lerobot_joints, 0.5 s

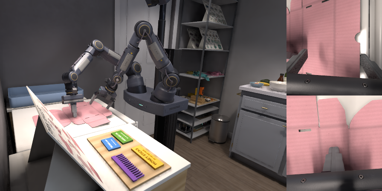R joints -2 61 11 71 -20 49 -67, 591 -55 867, 3 26 -96, 100 -4 2, 0. L joints -38 47 -11 118 -4 -5 -70, 430 -57 899, 36 -39 -85, -89 11 -43, 110. Torso joints 545. Base. Camera 906 921 1271, -63 -73 -27, -77 64 5
{"right_j1.pos": -2.3, "right_j2.pos": 61.4, "right_j3.pos": 11.2, "right_j4.pos": 70.7, "right_j5.pos": -19.9, "right_j6.pos": 49.1, "right_j7.pos": -67.2, "right_grip.pos": 0, "left_j1.pos": -37.8, "left_j2.pos": 46.6, "left_j3.pos": -10.6, "left_j4.pos": 118.2, "left_j5.pos": -3.7, "left_j6.pos": -4.8, "left_j7.pos": -70.1, "left_grip.pos": 100, "t1.pos": 544.9, "forward.pos": 0.0, "left.pos": 0.0, "turn_left.pos": 0.0}

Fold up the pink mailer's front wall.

{"right_j1.pos": -2.2, "right_j2.pos": 61.8, "right_j3.pos": 11.1, "right_j4.pos": 70.8, "right_j5.pos": -19.8, "right_j6.pos": 49.4, "right_j7.pos": -67.2, "right_grip.pos": 0, "left_j1.pos": -72.7, "left_j2.pos": 57.1, "left_j3.pos": -35.9, "left_j4.pos": 123.7, "left_j5.pos": 19.9, "left_j6.pos": -17.3, "left_j7.pos": -69.8, "left_grip.pos": 100, "t1.pos": 544.2, "forward.pos": 0.0, "left.pos": 0.0, "turn_left.pos": 0.0}
